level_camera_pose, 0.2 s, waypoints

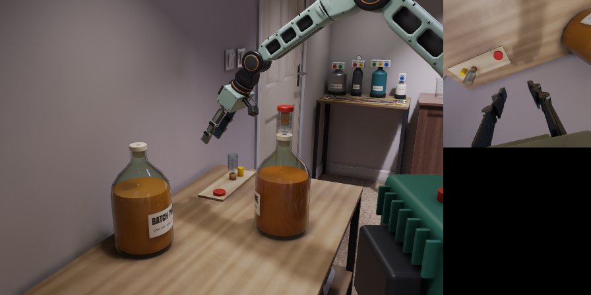R -29 335 1246, -46 84 30, -55 0 -84, 57. Base. Camera 579, 0 29 96, 100 1 0
R493584561454584530445500416057 B500500500

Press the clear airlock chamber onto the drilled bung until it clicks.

R499590573456583534440501420057
